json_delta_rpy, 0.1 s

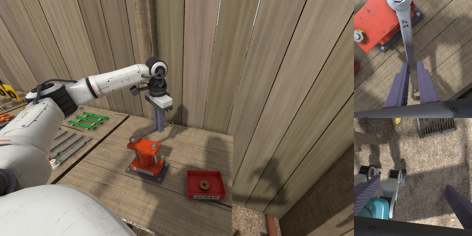R 301 -266 362, 0 0 -100, 0 -100 0, 128. L 474 436 159, 1 5 -100, 22 98 5, 16. Base. Camera 140 61 546, 64 53 -56, 64 -77 0

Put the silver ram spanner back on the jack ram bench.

{"left": {"position": {"x": 2.1, "y": 6.9, "z": 0.0}, "grip": 0.00}, "base": {"forward": -0.3, "left": -0.4, "turn_left": 0.0}}
